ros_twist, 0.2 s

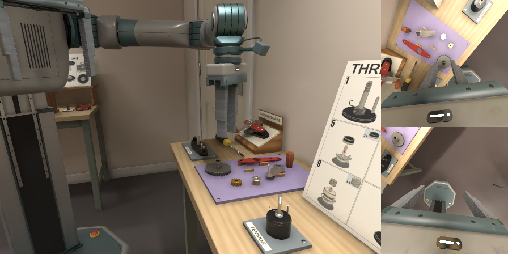R 442 -24 286, 0 0 -100, 0 -100 0, 128. L 656 278 125, -1 0 -100, 9 -100 0, 42. Base. Camera 958 -209 289, -64 73 -26, 76 65 -4

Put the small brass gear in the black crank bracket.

right_twist: {linear: {x: 0.000, y: 0.000, z: 0.000}, angular: {x: 0.00, y: 0.00, z: 0.00}}
right_gripper: {position: 0.128}
left_twist: {linear: {x: 0.143, y: -0.075, z: -0.113}, angular: {x: 0.04, y: 0.01, z: 0.05}}
left_gripper: {position: 0.042}
cmd_vel: {linear: {x: 0.000, y: 0.000}, angular: {z: 0.00}}
